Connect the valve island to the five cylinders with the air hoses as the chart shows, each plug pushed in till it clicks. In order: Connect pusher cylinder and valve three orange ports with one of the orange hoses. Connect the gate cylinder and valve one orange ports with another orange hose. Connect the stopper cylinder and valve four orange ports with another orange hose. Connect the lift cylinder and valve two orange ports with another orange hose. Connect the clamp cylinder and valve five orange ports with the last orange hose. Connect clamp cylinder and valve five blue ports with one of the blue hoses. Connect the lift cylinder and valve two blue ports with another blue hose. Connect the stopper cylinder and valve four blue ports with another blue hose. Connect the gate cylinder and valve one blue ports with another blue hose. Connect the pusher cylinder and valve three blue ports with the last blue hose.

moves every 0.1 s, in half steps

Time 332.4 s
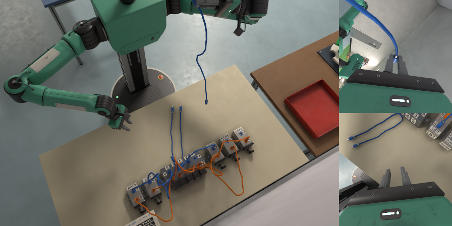C565 R447804369538592492479500402029e337744393 L519653417402484489519410461013e595729486

R414502492500432502500 L390500474
R410502492498436502500 L378500473
R410502494500444502500 L370498472
R424500493500460502500 L368498472
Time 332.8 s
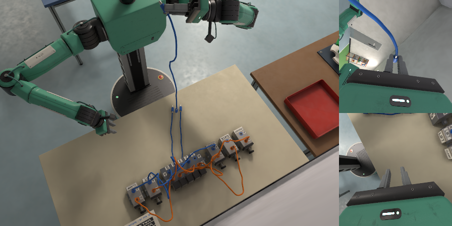C565 R428805367537592509522501402029e325746403 L493653410402484489519410461013e587725475

R444500495500476502500 L368500472
R472498499500488502500 L376508472
R492498501 L384518473498498502500
L394536476
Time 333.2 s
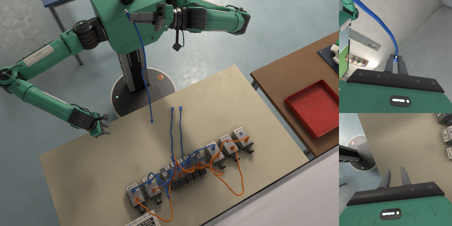C565 R422805366536593512530501404029e322747407 L466656403402484489520410461013e575720463

L403556481
L419574484500500500500
L437586488
L468598497
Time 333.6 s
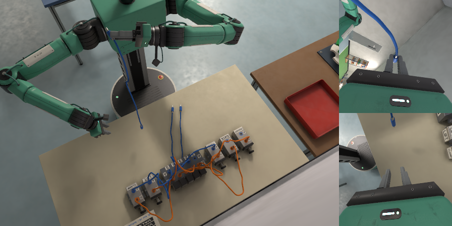C565 R422805367536593512530501404029e322747407 L449673399402483489520410461013e569726454

L503610506
L549620517498504496500
L584626524495508491500
L607632532490514481500
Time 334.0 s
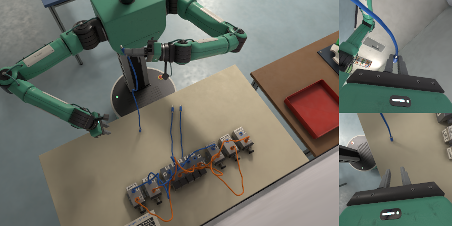C565 R423805367536593512530501404029e322747407 L461700402401487492515408463013e577745459

L619636537487522471500
L629638542482530460500
L635640543478536452500
L639636543475540445500
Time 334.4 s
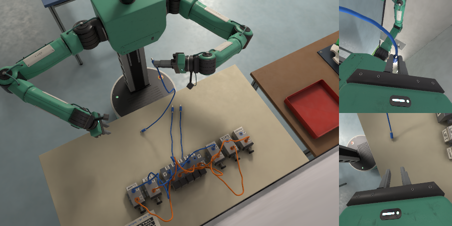C565 R423805367536593512529501404029e322747407 L488729410402517513481405476013e589757472

L641630543473542443500
L635618541475542443500e519476528
L627608536477540444500e516472524
L614588531479536450500
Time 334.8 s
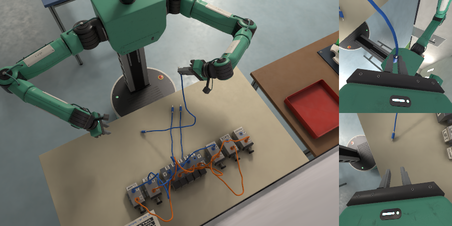C565 R423805367535593512530501404029e322747407 L515754418423555531442418503013e594754480

L596572525480532456500
L573550517485524468500
L547530512490514479500
L523512508495508487500
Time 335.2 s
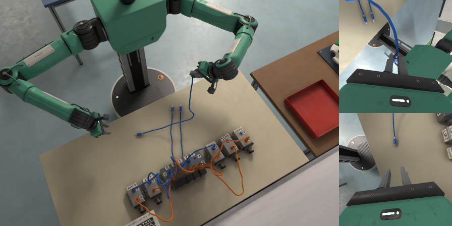C565 R423805367536593512530501404029e322748407 L528764421441572535429432520013e596752483

hold
hold
hold
L502498502
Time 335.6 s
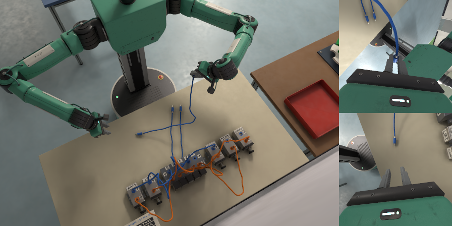C565 R423805367536593512530501404029e322748407 L528764421442573536428433520013e596751483

hold
R504496504
hold
hold
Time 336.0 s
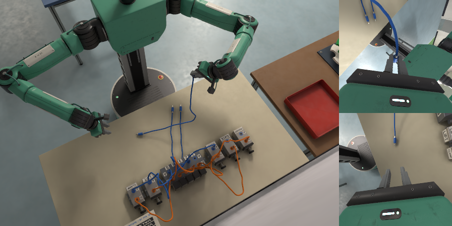C565 R423805367535593512529501404029e322748407 L528764421442573536428433520013e596751483

hold
hold
hold
hold
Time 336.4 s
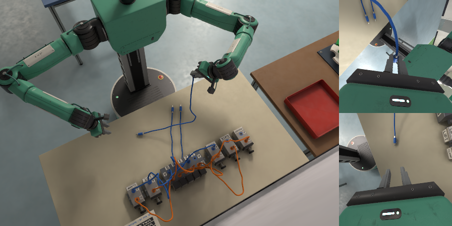C565 R423805367536593512530501404029e322748407 L528764421442573536428433520013e596751483

hold
hold
hold
hold
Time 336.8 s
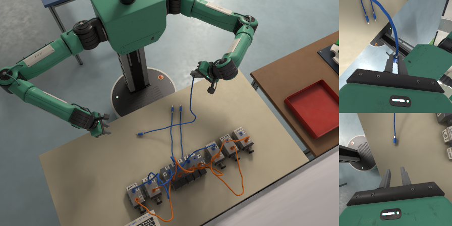C565 R423805367536593512530501404029e322748407 L528764421442573536428433520013e596751483

hold
hold
hold
hold
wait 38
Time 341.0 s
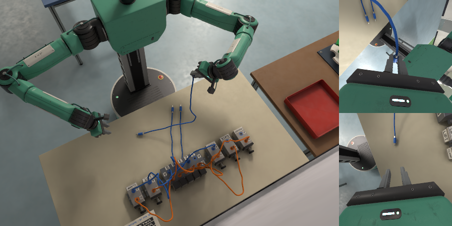C565 R423805367536593512530501404029e322748407 L528764421442573536428433520013e596751483

R523506508498500504496
R549516513497502512500e547484452
R575530519493504528500
R588538522488506541500
